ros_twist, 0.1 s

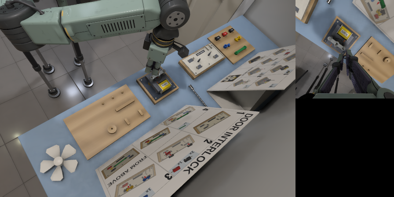R 699 336 132, -1 0 -100, 75 -66 0, 6. Camera 979 96 642, -32 31 -90, 42 89 16

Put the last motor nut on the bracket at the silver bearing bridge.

twist: {linear: {x: -0.001, y: 0.030, z: -0.061}, angular: {x: -0.02, y: 0.02, z: 0.38}}
gripper: {position: 0.000}
